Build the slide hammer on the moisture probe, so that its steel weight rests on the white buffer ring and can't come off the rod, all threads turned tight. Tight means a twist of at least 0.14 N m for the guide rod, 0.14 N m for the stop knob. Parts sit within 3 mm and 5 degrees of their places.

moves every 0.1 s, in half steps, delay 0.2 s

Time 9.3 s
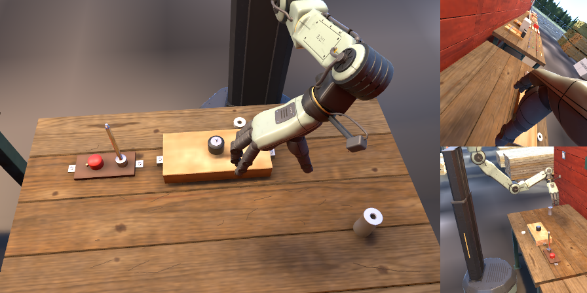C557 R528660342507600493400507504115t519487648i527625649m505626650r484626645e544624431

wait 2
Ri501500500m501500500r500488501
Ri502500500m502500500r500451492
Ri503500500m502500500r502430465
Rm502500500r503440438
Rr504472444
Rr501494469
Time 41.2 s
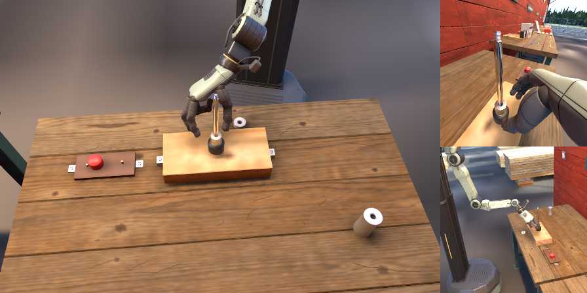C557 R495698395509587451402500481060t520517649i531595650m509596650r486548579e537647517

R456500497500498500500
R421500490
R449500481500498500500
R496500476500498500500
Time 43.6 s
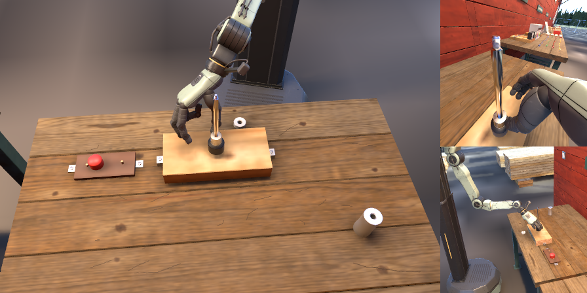C557 R490698390514587453404500471057t513520648i531595650m509596650r486548579e534645512

R524496473498500501500t512501501
R528496488500498500500t509505501
R511500532500498500500t501505500
R485500566500498500500t496504500
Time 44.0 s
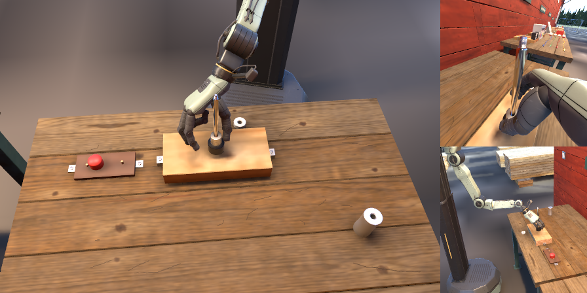C557 R495698385515587453405500469065t524512649i531595650m509596650r486548579e534644509

R447500543t495503500
R423500500499498498500t496501500
R453502473
R501504473500498500500
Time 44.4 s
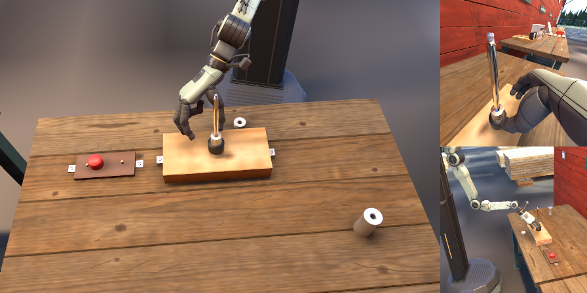C557 R488698394515587453405500468060t521516649i531595650m509596650r486548579e535646516

R527500486501496502500
R531496498
R530498496t505495500
R527500486498498501500t506493500
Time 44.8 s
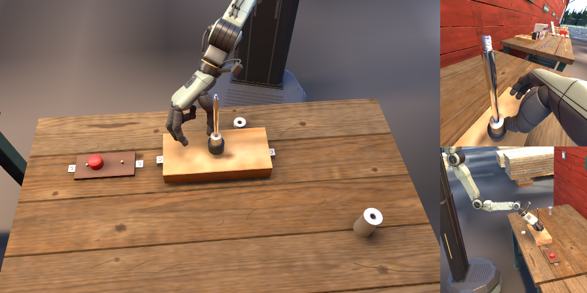C557 R487698390517587454406500466055t515522648i531595650m509596650r486548579e532645511

R521500478t508494500
R519500472499498498500t510497501
R526498474t511502501
R530496488t509506501
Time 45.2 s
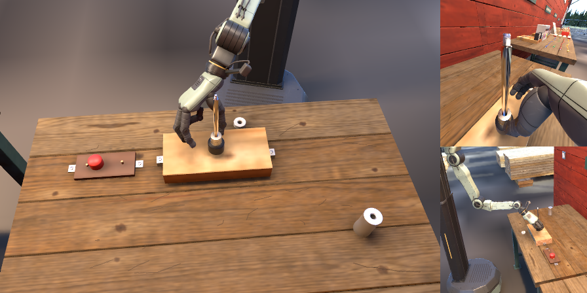C557 R491699389517587454407499464064t513513648i531595650m509596650r486548579e533645511

R510498530500498500500t502505500
R480500563t497503500
R443500540500498500500t495502500
R424500496500498500500t496501500
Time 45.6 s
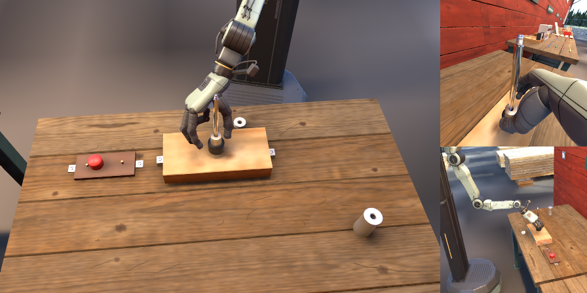C557 R496698388518587454407500463062t525515649i531595650m509596650r486548579e535645512

R455500471500498500500
R501504473500498500500
R526500489500498500500
R531496500500498500500
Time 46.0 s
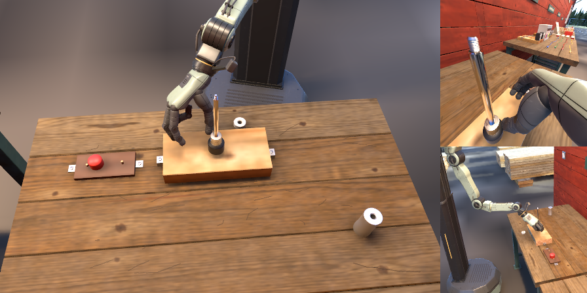C557 R484699389520587454408500461060t520517649i531595650m509596650r486548579e531645512

R532498497500498500500t504495501
R528500488t507492501
R523500479498498501500t508493501
R521498471498498501500t510496501
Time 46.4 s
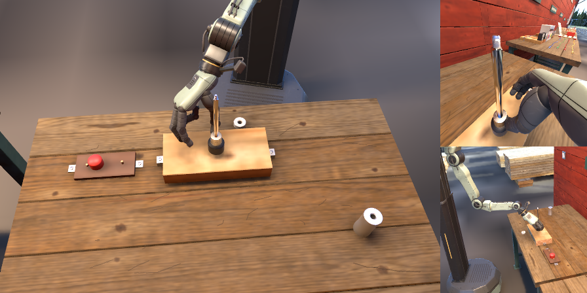C557 R489698389520587455409500459058t513519648i531595650m509596650r486548579e532645512

R527498476t511501501
R529498492499500498500t509506500
R509500533500498500500t502505500
R475498563500498500500t497503500
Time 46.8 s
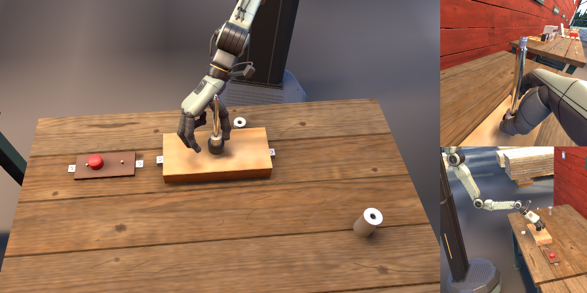C557 R494698385520587455409499458066t522511649i531595650m509596650r486548579e533644509

R440500537499498498500t495502500
R423500490500496500500
R456502468
R503502472500498500500
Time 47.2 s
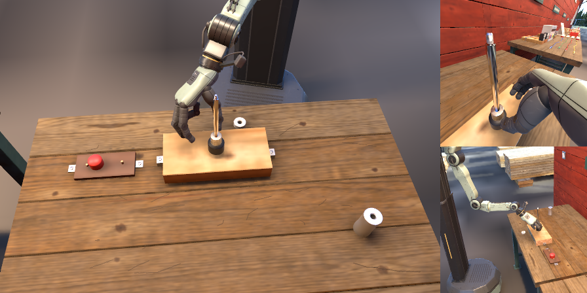C557 R487698392522587455410500456061t521516649i531595650m509596650r486548579e533646515

R530500490
R534496503500498500500
R531500500500498500500t505494500
R528500490500498500500t506489501
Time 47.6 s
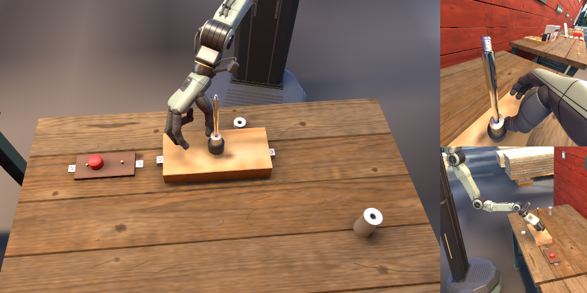C557 R487698388522587456411500454053t515524648i531595650m509596650r486548579e530644510

R528502482t508485502
R532502475499498498500t511481502
R544506478t514478503
R552508486498498499500t519475503
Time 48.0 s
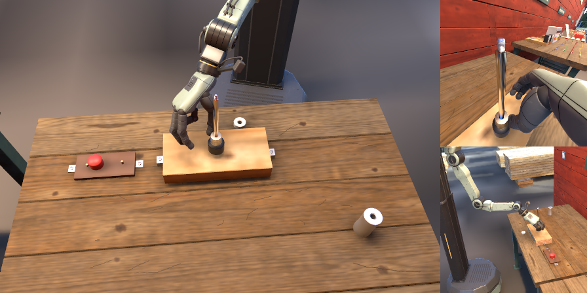C557 R489698388522587457412499453047t510530646i531595650m509596650r486548579e531644511

R532510520t523471504
R509510549t526468505
R489502542499502498500t510495501
R489498520499502498500t497509500
